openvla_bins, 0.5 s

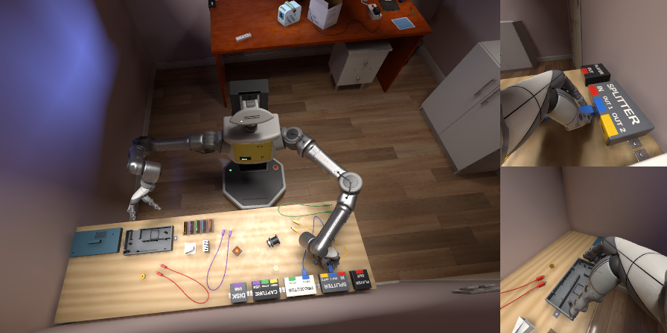R -508 230 1127, 20 85 48, -95 29 -11, 104, tips 9 -10 133, 25 112 135, 6 113 135, -11 113 131. L 415 522 1183, 13 85 50, -99 17 -3, 6, tips 16 -35 134, 17 -66 135, 7 -48 67, -11 -46 60. Base. Camera 1335, -3 -45 -89

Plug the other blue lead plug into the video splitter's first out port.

128 128 128 128 128 128 255 128 128 128 128 128 128 128 128 128 128 128 128 128 133 128 128 128 128 0 130 114 118 131 141 118 128 128 128 128 128 128 128 128 128
